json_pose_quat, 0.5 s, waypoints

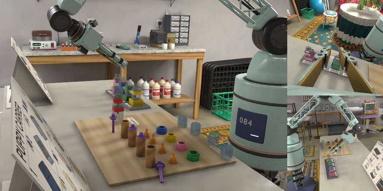R 363 -545 188, -82 8 -57, 10 99 0, 30. Base. Camera 1223 564 418, -65 -71 -26, -74 67 3
{"arm": {"position": [0.363, -0.545, 0.188], "rotation": [0.463, -0.046, -0.885, -0.023], "gripper": 0.030}, "base": [0.000, 0.000, 0.000]}

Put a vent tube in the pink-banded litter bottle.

{"arm": {"position": [0.469, -0.424, 0.247], "rotation": [0.270, 0.164, -0.948, 0.047]}}
